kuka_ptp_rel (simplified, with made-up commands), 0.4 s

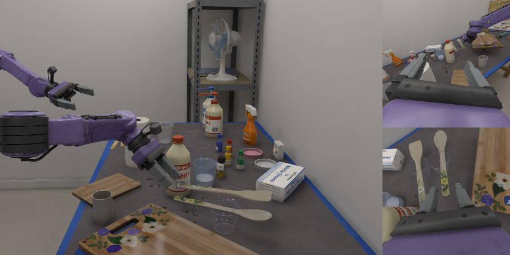R joints 120 70 51 110 19 96 72, 556 -462 948, 44 -58 -69, -81 -58 -3, 45. L joints 144 58 36 138 129 -18 -35, 457 35 1098, 51 -85 -12, -83 -44 -35, 94. Torso joints 705. Camera 97 -1255 1391, 53 79 -30, 84 -55 1

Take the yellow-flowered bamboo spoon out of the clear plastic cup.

R: PTP_REL {A1 -1.67, A2 -1.86, A3 -0.17, A4 -1.70, A5 1.26, A6 -0.32, A7 1.32}
R: GRIP(41.9)
L: PTP_REL {A1 -0.09, A2 0.02, A3 0.06, A4 -0.06, A5 -0.10, A6 0.04, A7 0.05}
